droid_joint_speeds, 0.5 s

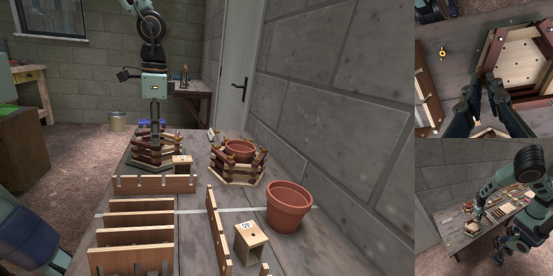R joints -80 53 -42 117 64 37 169, 327 302 98, 0 0 -100, -7 100 0, 11. Torso joints 364. Base. Camera 379 -252 334, 16 91 -38, 99 -14 8

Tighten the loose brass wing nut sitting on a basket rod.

[0.00, 0.00, 0.00, 0.00, 0.00, 0.00, 0.00, 0.78, 0.000, 0.000, 0.000, 0.000]
